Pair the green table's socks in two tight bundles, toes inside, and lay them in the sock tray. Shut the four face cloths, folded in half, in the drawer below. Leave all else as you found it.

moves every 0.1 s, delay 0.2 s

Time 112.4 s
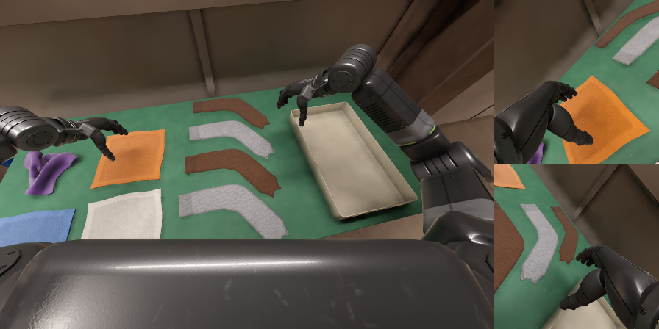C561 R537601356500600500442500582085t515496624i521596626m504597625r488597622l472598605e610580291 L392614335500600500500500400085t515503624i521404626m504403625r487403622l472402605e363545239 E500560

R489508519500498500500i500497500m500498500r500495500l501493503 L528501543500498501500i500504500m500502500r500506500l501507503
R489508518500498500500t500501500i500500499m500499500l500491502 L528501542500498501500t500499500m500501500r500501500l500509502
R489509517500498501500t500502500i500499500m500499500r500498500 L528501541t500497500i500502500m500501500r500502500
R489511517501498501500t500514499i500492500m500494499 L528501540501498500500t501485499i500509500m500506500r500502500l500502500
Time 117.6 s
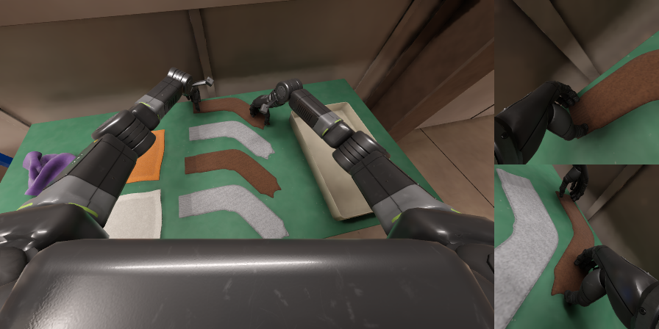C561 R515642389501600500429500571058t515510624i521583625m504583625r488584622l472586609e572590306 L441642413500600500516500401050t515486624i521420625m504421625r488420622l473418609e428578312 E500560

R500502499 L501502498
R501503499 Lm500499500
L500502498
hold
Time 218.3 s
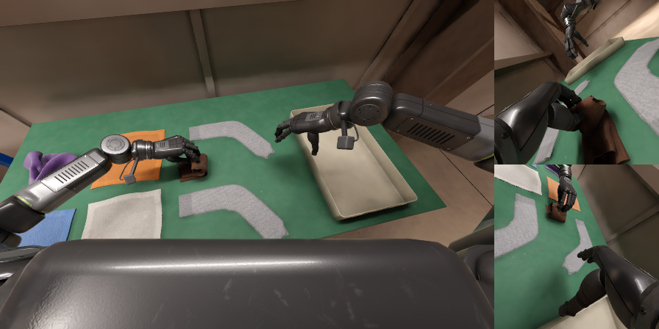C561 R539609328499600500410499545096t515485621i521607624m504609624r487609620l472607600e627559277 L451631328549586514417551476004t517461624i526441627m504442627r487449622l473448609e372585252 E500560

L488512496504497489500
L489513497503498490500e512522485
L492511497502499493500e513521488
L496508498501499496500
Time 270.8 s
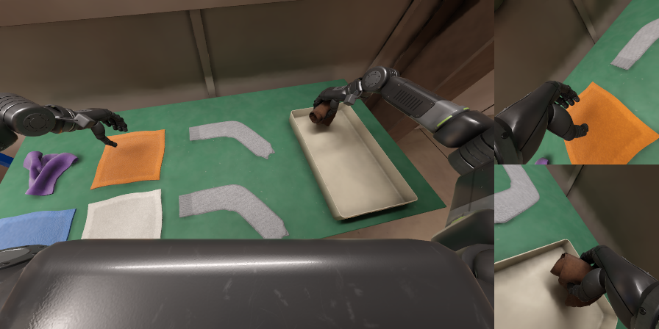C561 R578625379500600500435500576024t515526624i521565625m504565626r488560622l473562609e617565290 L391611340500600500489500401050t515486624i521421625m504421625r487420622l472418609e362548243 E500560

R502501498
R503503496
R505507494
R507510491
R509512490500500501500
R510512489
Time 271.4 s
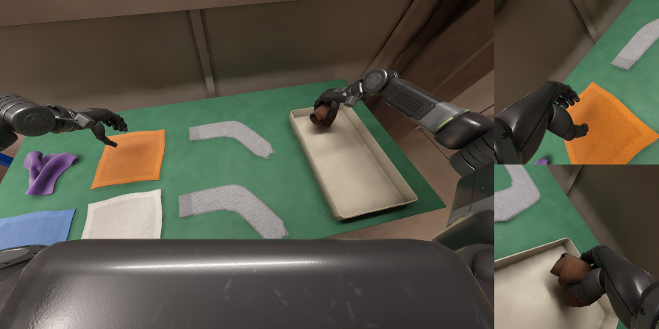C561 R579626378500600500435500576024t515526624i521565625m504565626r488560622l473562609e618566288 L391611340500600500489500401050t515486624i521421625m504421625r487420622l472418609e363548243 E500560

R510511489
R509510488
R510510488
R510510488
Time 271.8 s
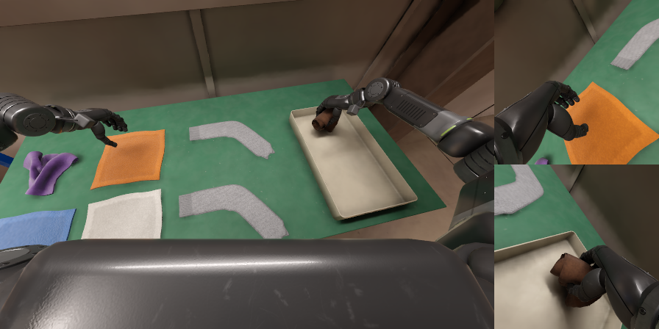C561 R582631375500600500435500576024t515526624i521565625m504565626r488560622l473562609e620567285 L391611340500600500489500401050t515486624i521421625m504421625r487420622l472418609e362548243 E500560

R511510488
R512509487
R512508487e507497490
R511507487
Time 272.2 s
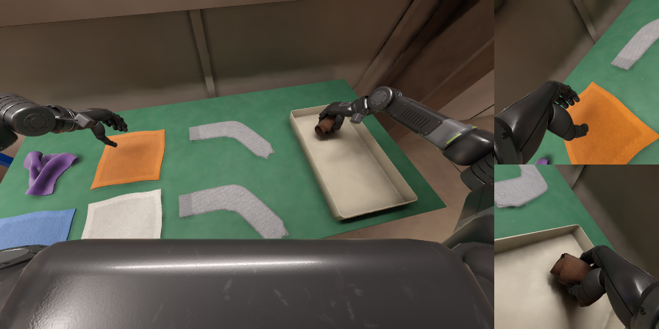C561 R586635370500600500435500576024t515526624i521565625m504565626r488560622l473562609e623568281 L391611340500600500489500401050t515486624i521421625m504421625r487420622l472418609e362548243 E500560

R511505487
R512505486
R511503488
R509502490
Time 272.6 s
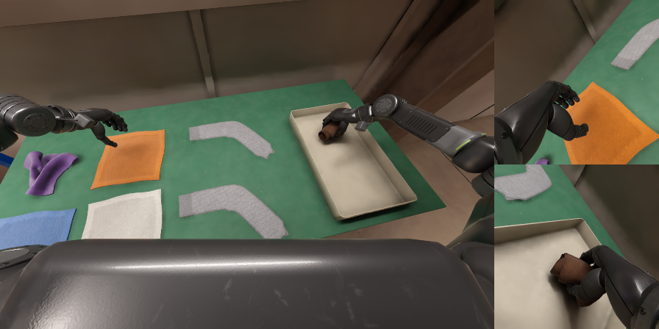C561 R590639365500600500435500576024t515526624i521565625m504565626r488560622l473562609e625568277 L391611340500600500489500401050t515486624i521421625m504421625r487420622l472418609e362549243 E500560

R505500494
hold
hold
hold
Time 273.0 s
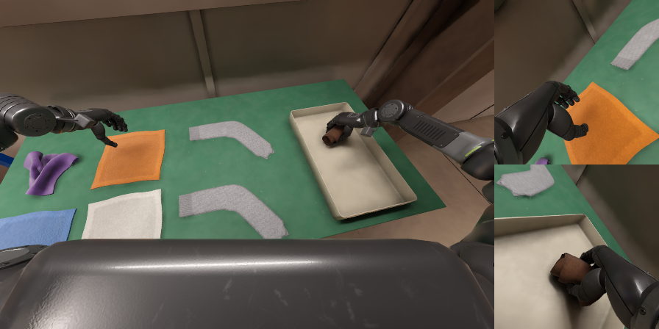C561 R594640362500600500435500576024t515526624i521565625m504565626r488560622l473562609e627567274 L391611340500600500489500401050t515486624i521421625m504421625r487420622l472418609e362549243 E500560

hold
hold
R500500500
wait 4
R500500499
R501501498
R503501496
R504502496
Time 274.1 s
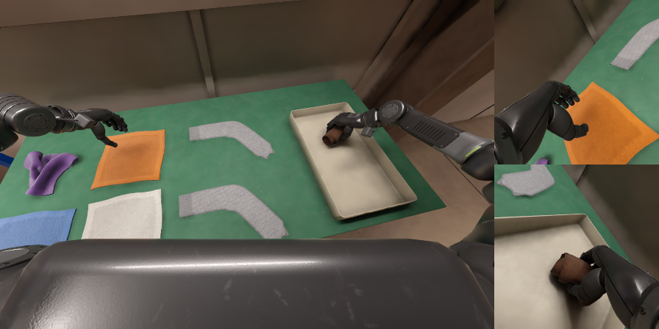C561 R594640362500600500435500576024t515526624i521565625m504565626r488560622l473562609e627568273 L391611340500600500489500401050t515486624i521421625m504421625r487420622l472418609e362549243 E500560

R504502496
R503502496
R503501496
hold
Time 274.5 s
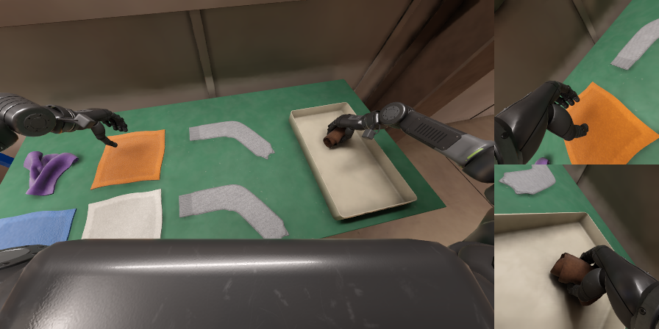C561 R595641360500600500435500576024t515526624i521565625m504565626r488560622l473562609e628568272 L391611340500600500489500401050t515486624i521421625m504421625r487420622l472418609e362549243 E500560

R501500499
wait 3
Rt500501500m500501499r500501500l500501500
Rt500497500i500503500m500504499r500507500l499507501
Rt500494500i500507500m500508500r500509500l500511501
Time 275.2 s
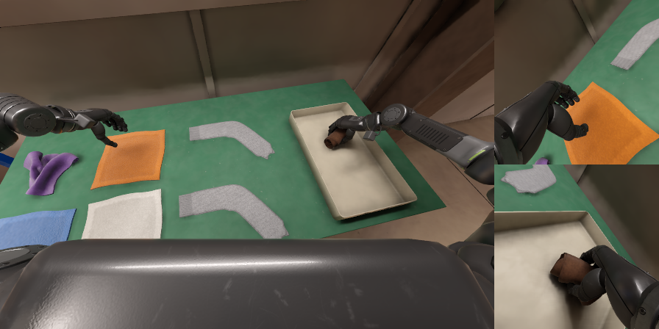C561 R596641359500600500435500576024t515526624i521565625m504565626r488560622l473562609e628568272 L391611340500600500489500401050t515486624i521421625m504421625r487420622l472418609e362549243 E500560

Rt500494500i500508500m500508500r500510500l500511500
Rt500495500r500509500l500508499
Rt500498500m500502500l500505499
hold
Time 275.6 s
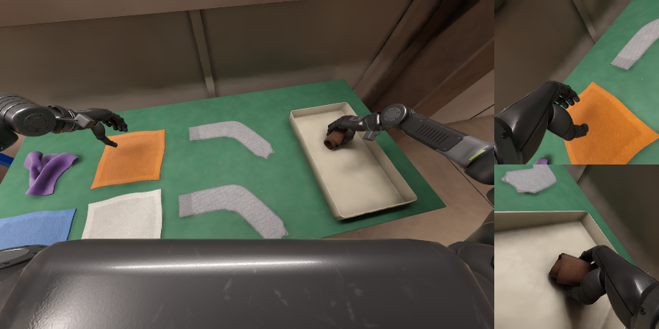C561 R596641359500600500435500576038t515520624i521573625m504573625r487571622l473573610e628568272 L391611340500600500489500401050t515486624i521421625m504421625r487420622l472418609e362549243 E500560

hold
Rt500495500i500505500m500505500r500505500l500505500
Rt500493500i500508500m500508500r500508500l500507500
Rr500506500l500506500
Rm500503500
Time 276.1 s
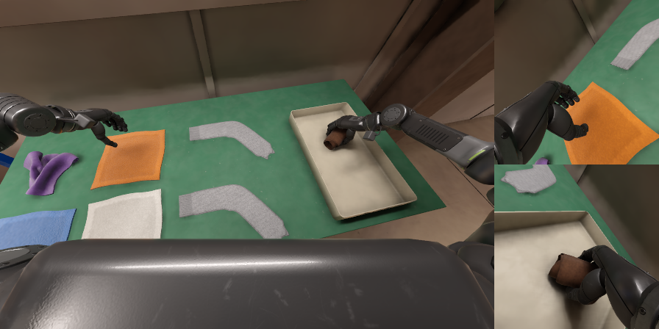C561 R595641359500600500435500576046t515516624i521577625m504577625r487578622l472580609e628568272 L391611340500600500489500401050t515486624i521421625m504421625r487420622l472418609e362549243 E500560

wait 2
Rt500495500i500504500m500505500r500505500l500505500
Rt500490500i500510500m500510500r500510500l501506500
Rr500509500l501505499
Rl500504499
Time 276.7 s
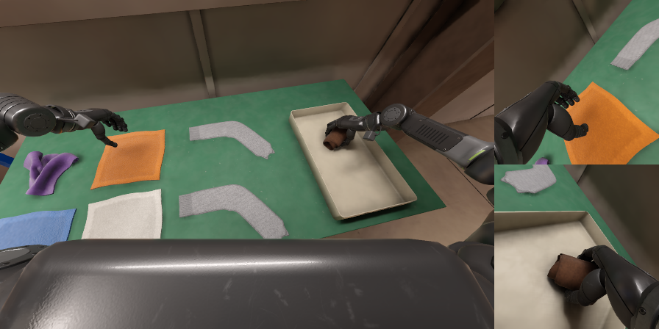C561 R595641359500600500435500576057t515511624i521583625m504583625r487583622l472586609e628568272 L391611340500600500489500401050t515486624i521421625m504421625r487420622l472418609e362549243 E500560

hold
hold
Rt500496500i500504500m500504500r500504500l500505498
Rt500490500i500510500m500510500r500510500l500508496
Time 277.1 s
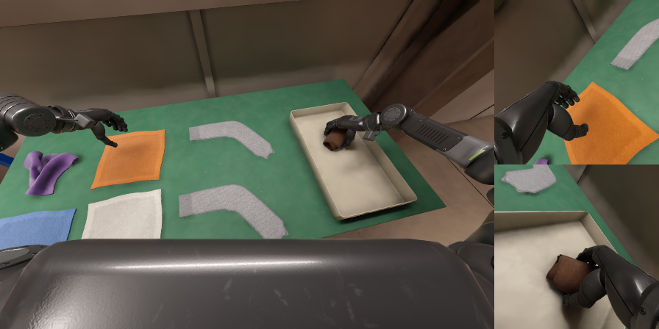C561 R595641359500600500435500576074t515502624i521592625m504591625r487592622l473592608e628568272 L391611340500600500489500401050t515486624i521421625m504421625r487420622l472418609e362549243 E500560

Ri500506501l500508496
Ri500504500
Rt500498500i500501500m500502500l499504498
hold
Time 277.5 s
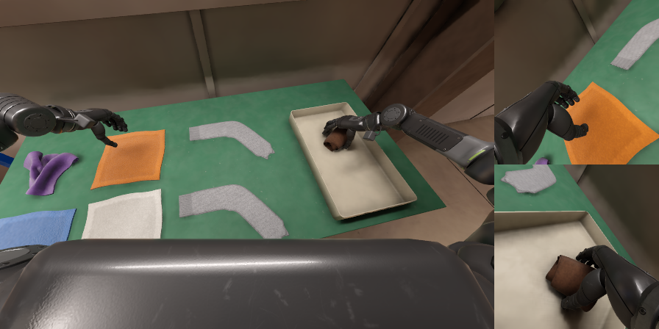C561 R595641359500600500435500576092t515494624i521600625m504600625r487601622l473597606e628568272 L391611340500600500489500401050t515486624i521421625m504421625r487420622l472418609e362549243 E500560

Ri500501500
hold
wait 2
R500495500
R500490499
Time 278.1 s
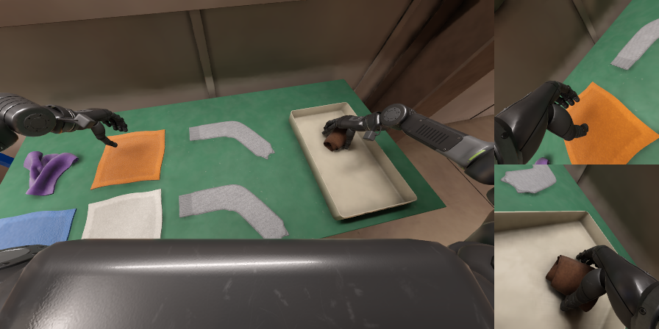C561 R595641359500600500435500576095t515491624i521602626m504602625r487602622l472600605e628568272 L391611340500600500489500401050t515486624i521421625m504421625r487420622l472418609e362549243 E500560

R500482500
R501477499
R501475500
R500474500
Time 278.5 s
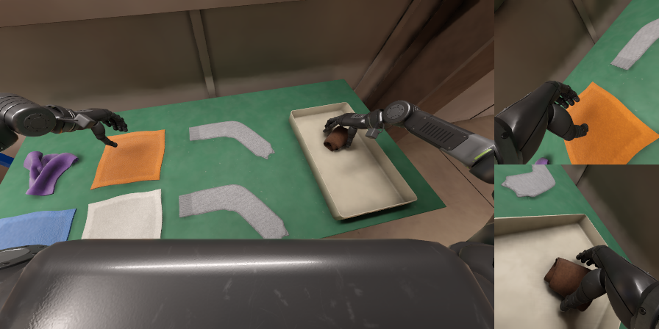C561 R595637359500600500435500576095t515491624i521602626m504602625r487602622l472600605e629566271 L391611340500600500489500401050t515486624i521421625m504421625r487420622l472418609e362549243 E500560

R500475500
R500474500
R500475500
R500475500
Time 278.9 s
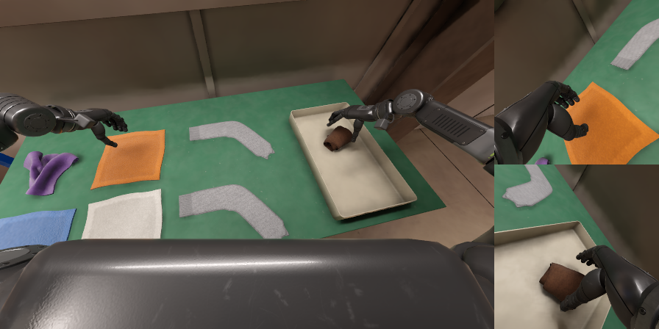C561 R596628359500600500435500576095t515491624i521602626m504602625r487602622l472600605e630563269 L391611340500600500489500401050t515486624i521421625m504421625r487420622l472418609e362549243 E500560

R500479499
R501484499
R500491500
hold
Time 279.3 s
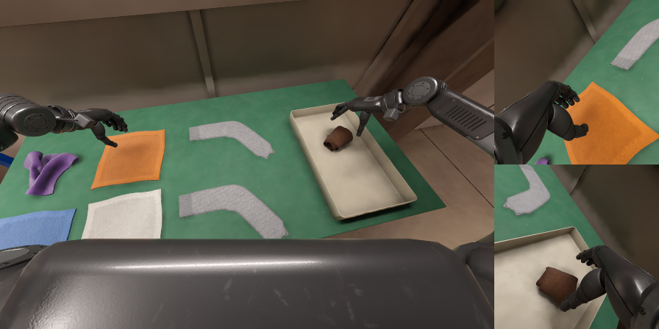C561 R596619359500600500435500576095t515491624i521602626m504602625r487602622l472600605e631560268 L391611340500600500489500401050t515486624i521421625m504421625r487420622l472418609e362549243 E500560

hold
hold
R492499499t500503500m500497500r500498500l500497501 L505499503500499500500
R483498498500499500500t500509500i500494500m500492500r500492500l500492503 L511500507500498500500
R470498497t500512500i500490500m500488500r500489500l500489504e498498506 L519501512500497500500
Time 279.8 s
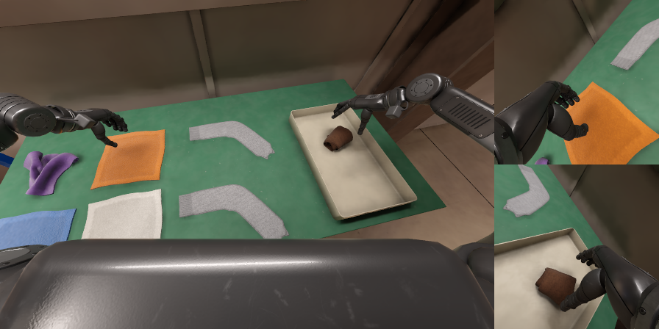C561 R595618359500600500435500576095t515491624i521602626m504602625r487602622l472600605e631560268 L391611340500600500489500401050t515486624i521421625m504421625r487420622l472418609e362549243 E500560

R462498496500499500500t500511500i500490499m500488500r500489500e497497508 L524502515500496500500
R457498495500499500500t500511500i500491499m500489500r500489500l499497500 L527502517500496500500
R456498495500499500500t500505500i500491500m500495500r500496500l499501499 L528503517500496500500
R458498495500498500500t500504500i500494500m500496500r500496500l499502499 L527505517500496500500
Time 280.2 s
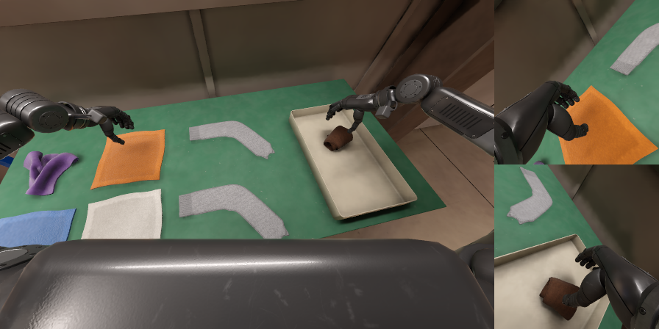C561 R586617358500600500434500575072t515504624i521591626m504590625r487591622l473585610e631559270 L397612344500600500493500400050t515486624i521421625m504421625r487420622l472418609e363557248 E500560

R459498495t500503500i500498500m500499500l499502498 L527506517500496500500
R458498495t501510500i500496500m500496500 L527506517501496500500
R459499495500499500500t500501500i500499500m500499500l500502498 L527507517501496500500
R460499495500498500500 L527508516500496500500
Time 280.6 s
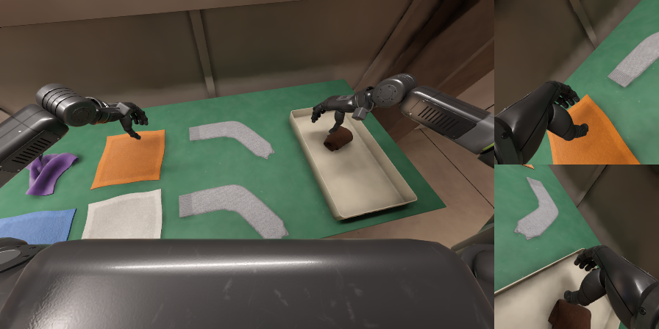C561 R570617357500600500433500574058t515510624i521583625m504583625r487584622l473583611e628560275 L407614350500600500498500400050t515486624i521421625m504421625r487420622l472418609e367570258 E500560

R460499495e488502519 L527508516500496500500
R460499495e488500519 L526508516500496500500
R461500494500499500500e486503520 L526509517500496501500e519516525
R459503494e483506521 L528509518500496500500
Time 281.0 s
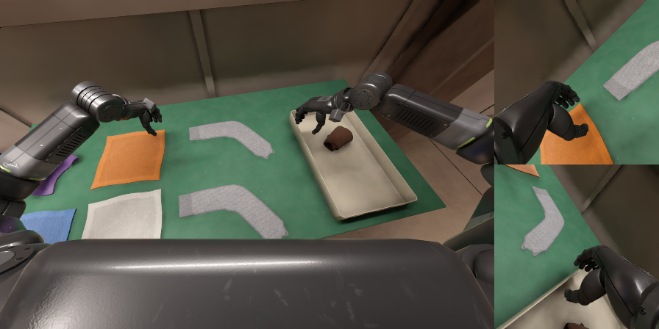C561 R554617355500600500431500573055t515512625i521582625m504582625r487583622l473585609e624562281 L417617357501600500504500400050t515486624i521421625m504421625r487420622l472418609e374580267 E500560

R457507493500499500500 L530510519501497500500
R455513494 L531512520501497500500
R456517493500499500500 L530514520501497500500
R458522494 L529516519500496500500
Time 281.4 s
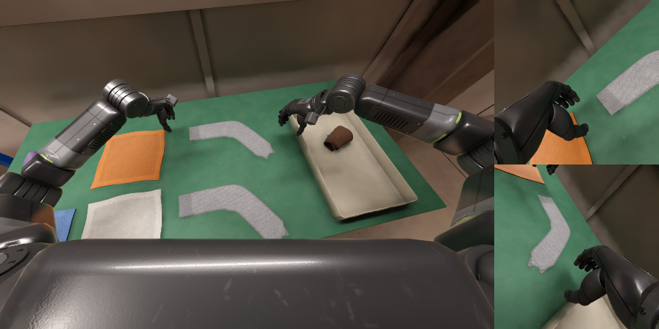C561 R538618353500600500431500572055t515512624i521582625m504582625r487583622l473585609e618563289 L428621364501600500509500400050t515486624i521421625m504421625r487420622l472418609e382586277 E500560

R464524494 L525518516
R473528495501499500500 L520521512500497500500
R481528496 L514523507501497500500
R490527497 L508523503
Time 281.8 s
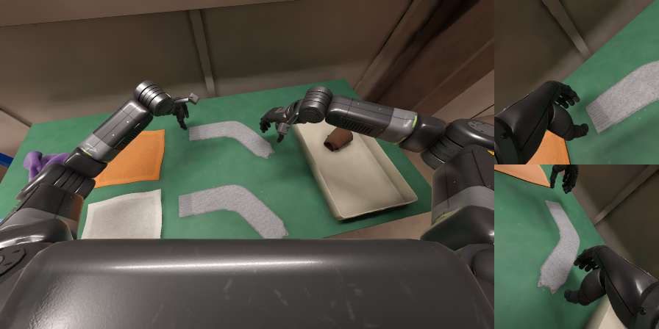C561 R522626351500600499430501571055t515512624i521582625m504582625r487583622l473585609e608570297 L439627371501600500513500401050t515486624i521421625m504421625r487420622l472418609e393592285 E500560

R496522498 L504521500
R500513499 L501513499
hold
hold
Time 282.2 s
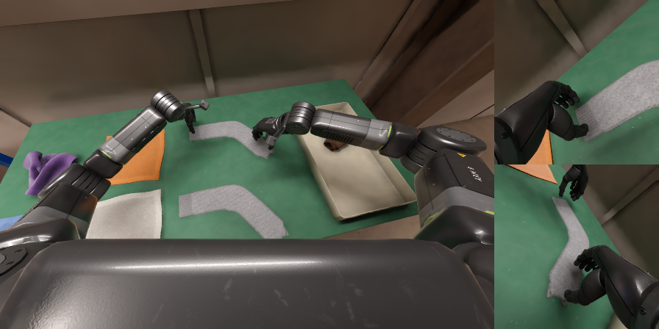C561 R517636350500600500429500571055t515512624i521582625m504582625r487583622l473585609e604576298 L442636373501600500516500401050t515486624i521421625m504421625r487420622l472418609e398596286 E500560

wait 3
R500498499 L499499499
hold
hold
L500498499
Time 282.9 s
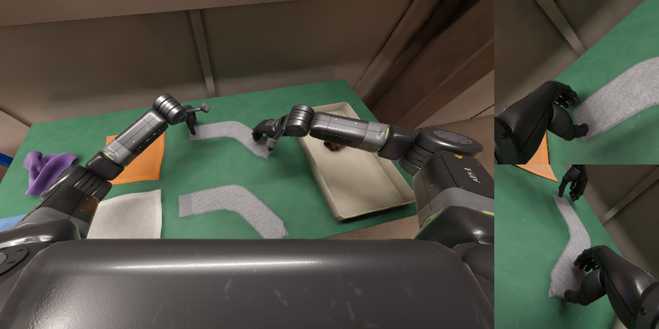C561 R517638350500600500429500571055t515512624i521582625m504582625r487583622l473585609e604577298 L442638373501600500516500401050t515486624i521421625m504421625r487420622l472418609e398596286 E500560

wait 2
R499502499 L500501499
R499504498 L500504498500500501500
R498507498 L500507497
R498507499 L501507496
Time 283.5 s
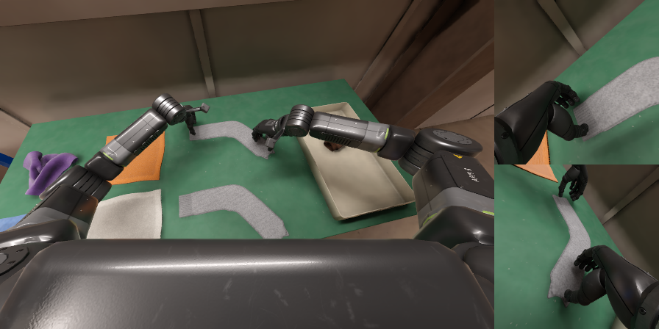C561 R517638350500600500429500571055t515512624i521582625m504582625r487583622l473585609e604577298 L442638373500600501516500401050t515486624i521421625m504421625r487420622l472418609e398596286 E500560

R498507499500500501500 L501506496499500500500
R498506499 L500505497
L500503498
R499501499500500500500
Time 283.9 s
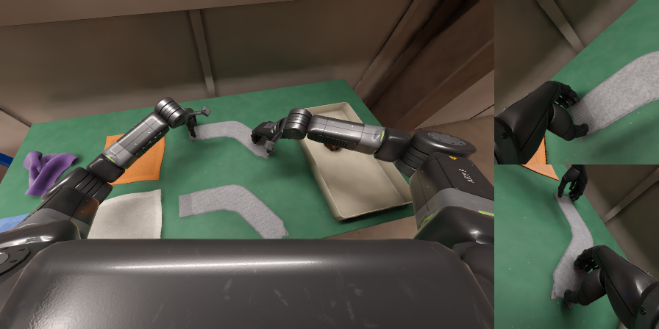C561 R516641350500600500429500571055t515512624i521582625m504582625r487583622l473585609e603579298 L442641372500600500516500401050t515486624i521421625m504421625r487420622l472418609e398597285 E500560

Re499496503
R500499499
hold
hold
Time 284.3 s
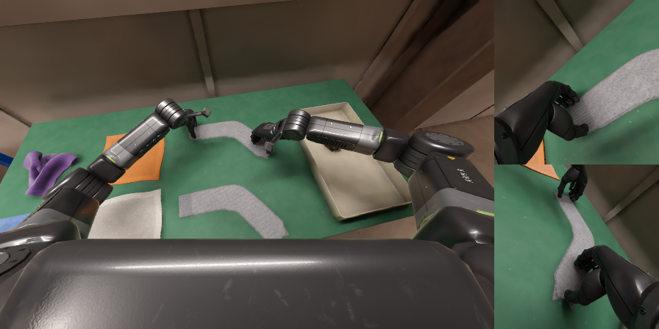C561 R516642350500600500429500571055t515512624i521582625m504582625r487583622l473585609e602579298 L442642372500600499516499401050t515486624i521421625m504421625r487420622l472418609e398598285 E500560

L500499499
R500501499 L500501499
R500502499 L500502499
R500503499 L500502499
R500502499 L501502499
R500502499 L501502499
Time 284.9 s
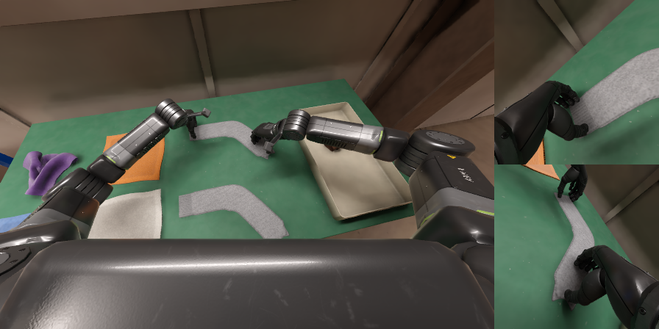C561 R516642350500600500429500571055t515512624i521582625m504582625r487583622l473585609e602579298 L442642372500600499516499401050t515486624i521421625m504421625r487420622l472418609e398598285 E500560

R500502499 L501502499
R501503499 L500502499
hold
R501502499
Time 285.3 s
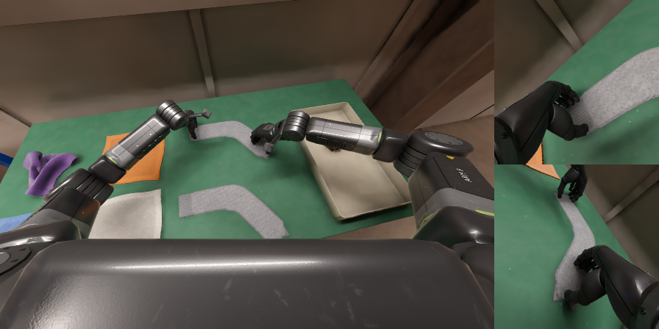C561 R516643350499600500429499571055t515511624i521582625m504582625r487583622l473585609e602579298 L442643372500600500516500401050t515486624i521421625m504421625r487420622l472418609e398598285 E500560

hold
Ri501501500m500501500
Lm500499501
hold
Rm500501501 Lt499500500
Rt500502500i500497501m500498501r500497500l500497500 Lt500497500i500502500m500502500r500502500l500502500
R500502500t500505500i500497500m500499500r500494500l500494500 L500502499t500493500i500503500r500506500l500506500
R499502501t501514498i500493499m500497499r500494500 Lt501485498i500507499m500504499
R499502501t502526495i499486498m500493499r500495500l500496500 Lt502475495i500513498m500507499r500505500l500505500
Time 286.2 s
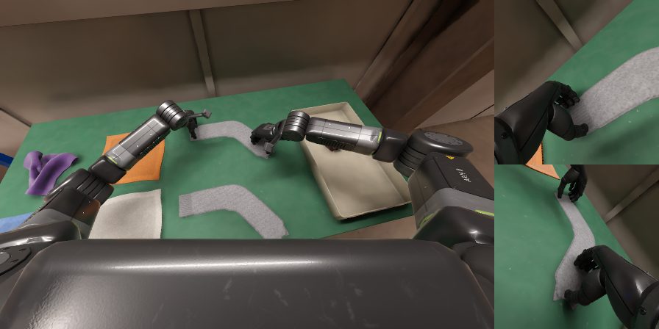C561 R516643351499600500429499571054t515512624i521581626m504582625r487582622l473583609e602579298 L442643372500600500516500401048t515485624i521422625m504422625r487421622l472420609e398598285 E500560

R499502501t503533491i499482497m500489499r500496500l500496500 Lt503470491i500517497m500510498r500504500l500504500
R499502501t502526492i500483497m500489499r500494500l500494500 Lt502479493i500513497m500509498r500506500l500505500
R499501501t501512496i500489498m500490499r500492500l500492500 Lt500492498i500508499m500507500r500507500l500507500
R499501501t499499502i500495500r500491500l500491500 L500501499t499503503i500503501r500507500l500507500
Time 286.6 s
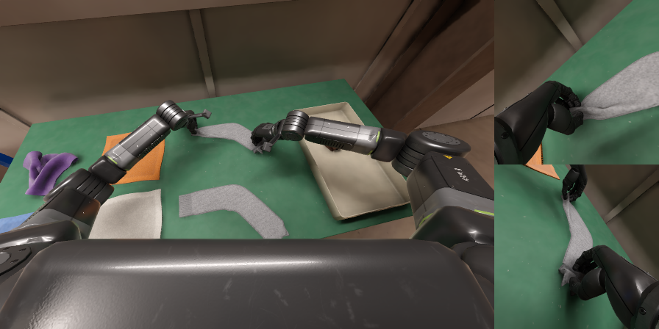C561 R515643351499600500429499571011t517542618i520565623m504572624r487575622l473577609e601579299 L442643372500600500516500401007t517456618i521437623m504431623r487428622l472426609e398598284 E500560

R499501501t499493504i500498501m500497501r500492500l500492500 Lt499505503i500502501r500505500l500506500
R499502501t499491504i500500501r500494500l500494500 Lt499505503m500502501r500505500l500505500
R499502501t499493503m500499501r500495500l500495500 Lt499504502m500502501r500504500l500504500
R499502501t499494503i500503501 Lr500504500l500503500
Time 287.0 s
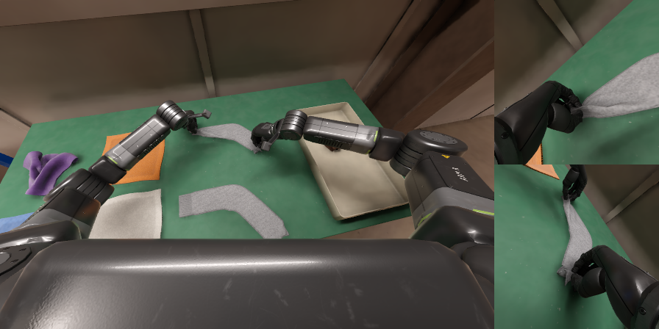C561 R514643352499600500429499571003t517543619i521559623m504564623r487564622l473566609e600580299 L442643372500600500516500401005t517458620i521440624m504436624r487436622l472435609e398598285 E500560

R499502501t499497502i500502501 Lt499500500i500501500m500502500l500503500
R499502501t500503499i500498500m500499500r500499499l500499500 Lt500495499i500504500m500503500
R499503502t501510497i500494499m500496500r500498499l500499500 Lt501492497i500505499r500501499
R499502502t502519492i500489497m500494499l500499500 Lt502483493i499510497m500505499r500502500l501501500
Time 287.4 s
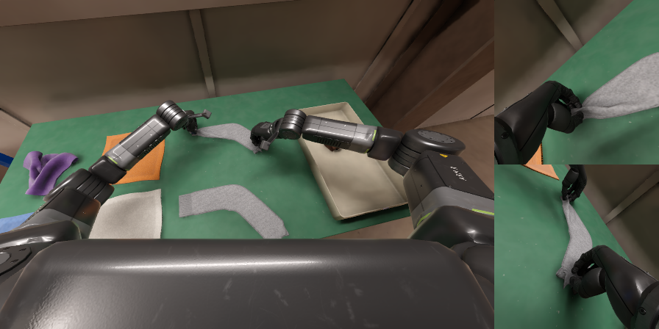C561 R513643353499600500429499571008t516539622i521560624m504563624r487561622l473562609e600580300 L442643373500600500516500401006t516460622i521440624m504439624r487441622l472439609e398598285 E500560

R499502502t502519491i500489496m500494498r500498500l500498500 Lt502480491i499512496m500507498r500502500l501502500
R499502501t502520490i499488495m500494498r500498500l500497500 Lt503478489i499514495r500502500
R499502501i499489495m500494498r500497500 Lt503477488i500515494m500507497r500502500l500502500
R499502501i499488496l500498500 Lt503476488i500516494m500507497r500502500l500502500
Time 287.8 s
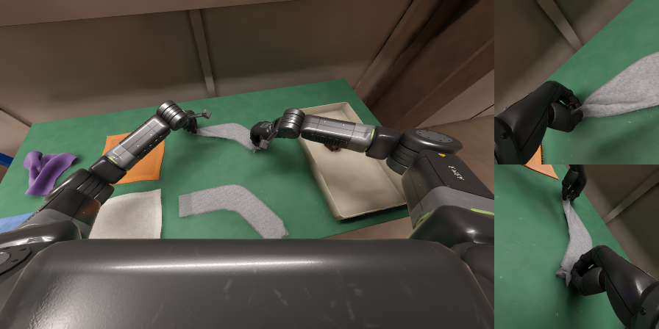C561 R513643354499600500429499571000t516549618i521555623m504558623r487558621l472560609e599580300 L442643372500600500516500401001t516458621i520442624m504442624r487443622l473441609e398598285 E500560

R499502502t503515492i499487495m501494498r500498500l500498500 Li499516494m501508497r500502500
Rt503516492m501494498r500498500
Ri500486494m501494498l500498500 Lt502475487i498517493r500502500l500501500
Rm500493498 Lm500508497l500502500
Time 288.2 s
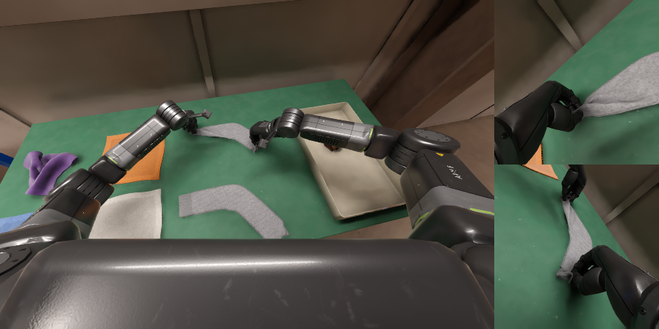C561 R512643354499600500429499571000t515550618i520555624m504557623r487556621l472557609e598580301 L442643373500600500516500401000t517457622i521442624m504443624r487445622l473443609e398598285 E500560

Rt504517491i499485494r500499500
Rr500498500l500499500 Li499518493
Ri498485494m501493497l500499500 Lt503474487
Rt504517491l500498500
Ri499484493r500499500 Lm500508497r500501500
Rt504518491m500492497 Lt504473486l500501500
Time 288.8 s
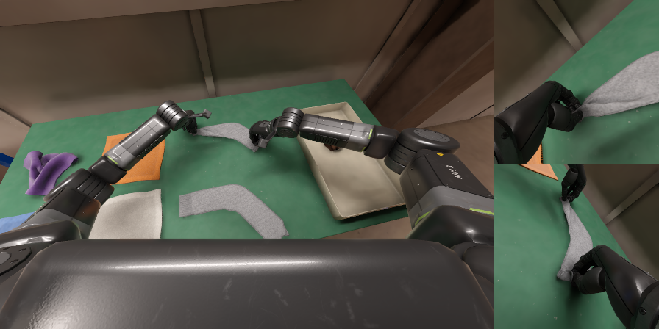C561 R512643354499600500429499571000t515551618i521555624m504556624r487553621l472555609e598580301 L442643373500600500516500401000t516457622i519442625m504444624r487447622l473445609e398598285 E500560

hold
R501502499t504518490r500499500 L499502499i501519492m501508496
R501497500i499483493l500499500 L499497499
R501490500t504519490r500499500 L500489499
R501479500499501499500 L501479499m501509496
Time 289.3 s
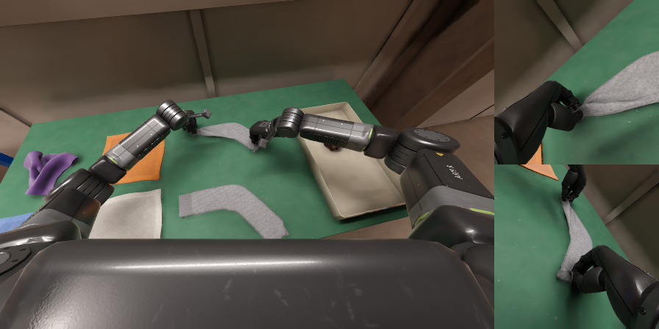C561 R512643354499600500429499571000t515551619i520556625m504555624r487552622l472554609e598580301 L442643372500600500516500401000t516457622i520442625m504444625r487448622l473446609e398598285 E500560

R501470498t505519489i502481492m501492496r500499500 L502469498
R500467497i502480492m501491496r500499500 L502467496
R501470497t505519489l500499500 L502468495r500501500
R501473495 L501473493
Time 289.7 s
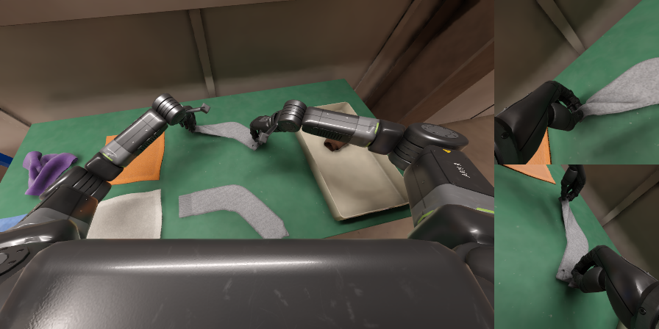C561 R512635354500600499430501571000t514551619i519556625m504555625r487551622l472553609e599577301 L443635371500600499516500401000t517457622i521442625m504444625r487448622l473446609e397597285 E500560

R501475491t505520489i504479491r500499500 L501476489
R501477484 L501477484
R501478478e509488498 L502477479
R502480472 L502479473
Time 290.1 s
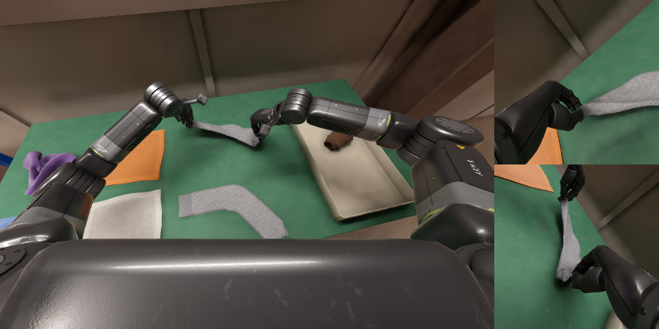C561 R512625351500600499430501571000t514551620i516557626m504555625r487550622l472552609e601572302 L443626369500600500516500401000t517457622i521442625m504444625r487449622l473446609e396594286 E500560

R502482468 L502482470e487493491
R502487470 L501486472
R501490476 L501490478
R501495486 L501496486
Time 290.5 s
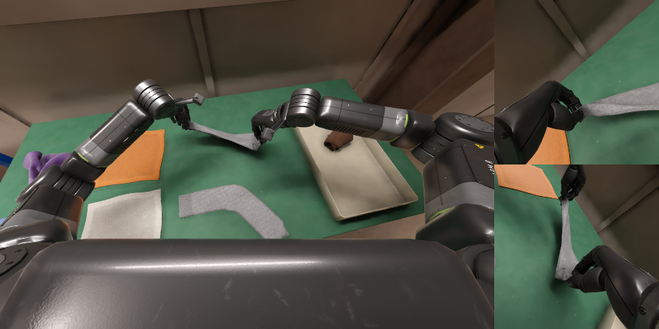C561 R513618341500600500430500571000t514551620i517557626m504555625r487550622l472552609e605569300 L443618359500600500516500401000t517457622i521442625m504444625r487449622l473446609e391592284 E500560

hold
hold
hold
hold
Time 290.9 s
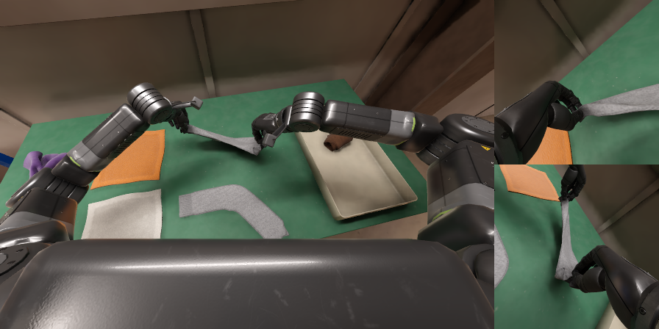C561 R513617337500600499430501571000t514551620i517557626m504555625r487550622l472552609e607568299 L444617355500600500516500401000t517457622i521442625m504444625r487449622l473446609e389591282 E500560

hold
hold
B493499500
B480497500
R501498496 B464495500
